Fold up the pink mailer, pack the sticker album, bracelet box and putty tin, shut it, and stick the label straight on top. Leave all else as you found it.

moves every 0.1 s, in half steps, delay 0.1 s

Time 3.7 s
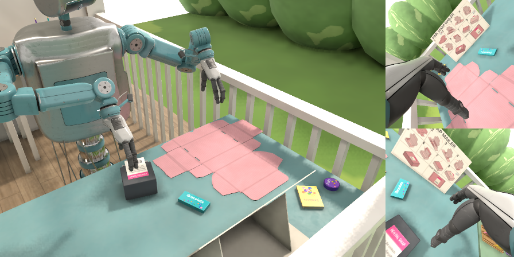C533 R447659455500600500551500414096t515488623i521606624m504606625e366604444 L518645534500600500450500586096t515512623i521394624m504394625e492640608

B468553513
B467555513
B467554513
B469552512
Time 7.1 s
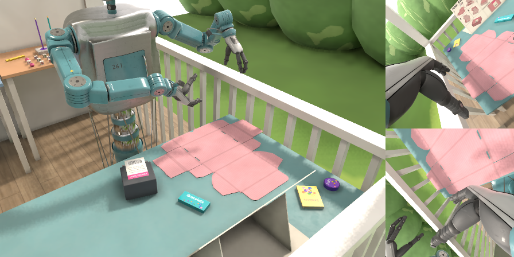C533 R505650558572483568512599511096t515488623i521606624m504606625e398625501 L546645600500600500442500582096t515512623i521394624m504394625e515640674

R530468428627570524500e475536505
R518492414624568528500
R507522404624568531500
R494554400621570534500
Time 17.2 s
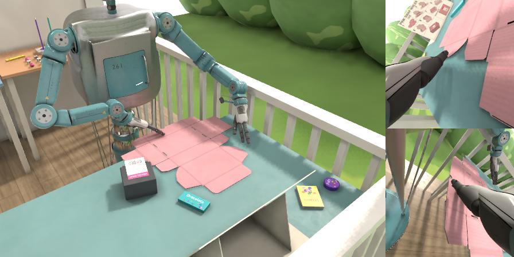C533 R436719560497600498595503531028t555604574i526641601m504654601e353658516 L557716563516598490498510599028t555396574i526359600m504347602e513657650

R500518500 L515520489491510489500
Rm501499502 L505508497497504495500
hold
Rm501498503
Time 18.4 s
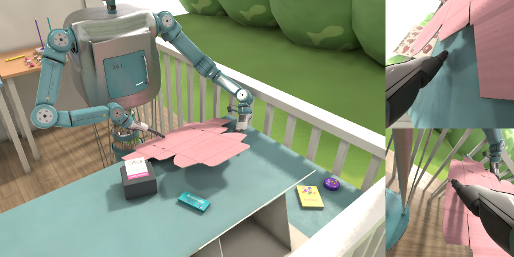C533 R436722560497600499595503531028t555604574i526641600m505654601e353659516 L556721552515595474533520592028t555396574i526359600m504347602e514658635

R502498499500500500500 L479500471499530503500
R505480497502502496500m499498502 L486500483498518501500
R513464495502506492500 L496500493500506500500
R529466495502514487500
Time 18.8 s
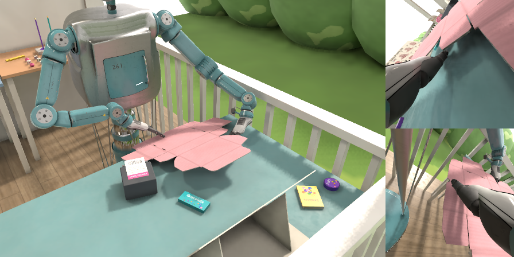C533 R436720559499600499595502530028t555604574i526641600m505653603e353659516 L552721546509595470551521583028t555396574i526359600m504347602e515656625

R544480493504520484500m500501499
R568498491503530477500
R585516488501540474500
R580524491502538476500
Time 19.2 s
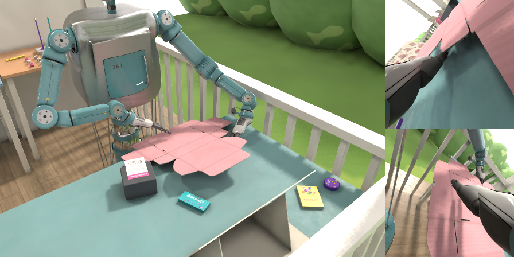C533 R447716558511599501598489515028t555604574i526641600m504653603e353662520 L552722546508595471551521583028t555396574i526359600m504347602e515656624

R561528493501530481500 Lm500500499
R536534495500516488500
R515540498499506494500
R504544500500502496500 Lm501500500
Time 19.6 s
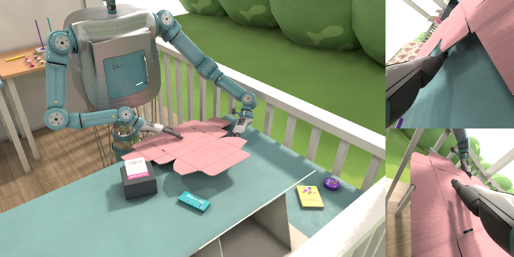C533 R460722556524597499597476494028t555604574i526641600m504653602e357671534 L552722546508595471551521583028t555396574i526359600m504347602e515656624

R500542500m500498502 L495500499499500503500
R497534499i501501498 L477504492500502512500m500499500
Rm501496505 L457508485502504520500t501500500
Ri501496503 L445510481502506524500
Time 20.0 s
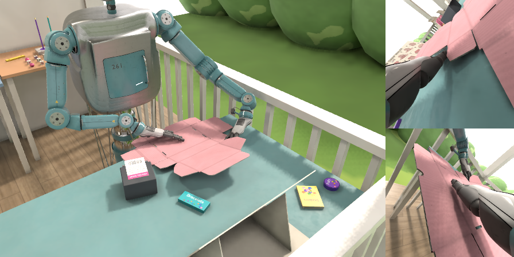C533 R462727556529596499595471493032t555604574i526645595m504657597e356672538 L549722546505596471551523583028t555396574i526359600m505347602e515656623

L441508481501506527500
R497514502499500510500i501496504m501495507 L442504480500510523500t499500500i501497496m501501500
Ri501496504m501494507 L446496482497514515500i503496495m500500499
Ri501498501m501493508 L454478487498520508500t500500501i504495494m500500499
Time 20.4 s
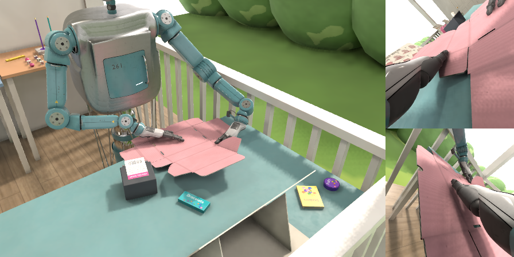C533 R461727556531595498595469493032t555604574i526645595m504657597e356673539 L537724542486595472549531581027t556396574i524360602m504347603e513656617

Ri501495503 L460462495499526503500t500500501i505495493
Ri501498500m501492510 L472448507501528497500i506495492
Rm500489512 L478442522505528493500t500501501i506496493
R498520497i499498501m499488514 L474444535509524488500t502501500i507496492
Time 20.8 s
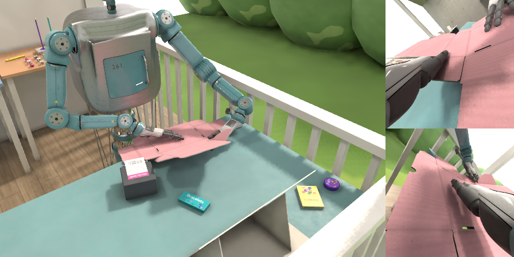C533 R461727556532595498594468494033t555604574i529645594m506659595e355673539 L530716541478594474559534573028t555396574i524359600m504347602e514656618

Ri498498502m498487515 L468452544511520487500t501500500
Ri498498503m498484518 L462462550511516487500i506497493
Rm497483519 L462472554511514487500i504499495
Ri498497504m497483519 L462484554509512488500t501500500i502499497
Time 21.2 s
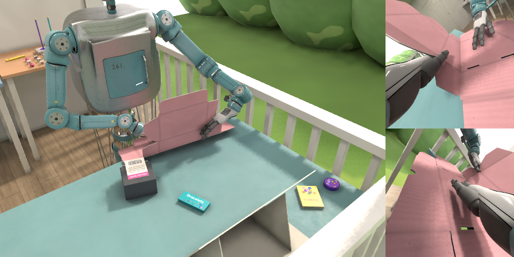C533 R462727556532595498594468494033t555604574i528645593m506659594e355673539 L524706550483597485571523567030t556396575i529356594m504347602e516656630

Ri498497504m498482519 L462494550507512489500t499500500
Ri498497504m498481520 L466506540507512492500t499500500i501499500e503494542
Rm498480521 L468516532507510492500t499499500i501500501
Rm498479522 L469524527507510492500t497498500i502501503
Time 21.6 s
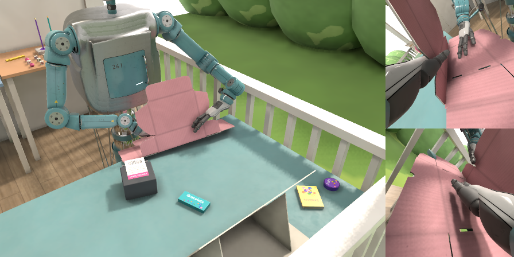C533 R462726557533594497594466494032t555604574i527644595m505659595e355673540 L518704561489599491577514562032t559398575i527353589m504347602e517655642

Ri499500501m498478522 L469526522507510492500i504503505
Ri499500501m498478522 L476518514t498499499i506504507
Ri499499502m496479520 Lt496498499i506504507
Ri499497503m495478520 Li507504506
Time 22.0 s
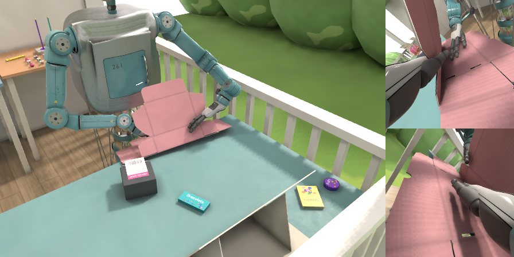C533 R461727557534594497594465495031t555604574i526644596m507656598e354673540 L514708566489599493579513559032t557397575i524352590m504347602e516656645

Rm494478520 L495500499502504492500t496499500i507504505
Rm493478520
Ri500499501 Li508504505
Rm492479519 L497500502t499499499i508504506
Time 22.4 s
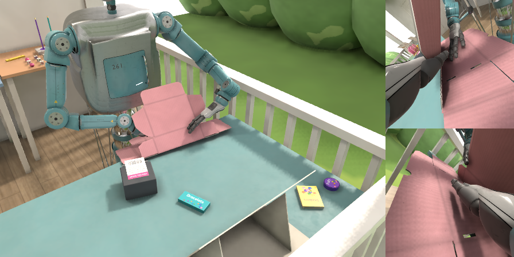C533 R462726557534594497594466495029t555604574i526642598m507654601e354673540 L514708565491599494580511559031t555397575i525354593m504347602e516655645

Ri500500501m492478519 L507496505t500499498i508505506
L521492509i508507508
Rm491478518 L531488510i509506506
Ri501500500 L536486507t500499499i508506506
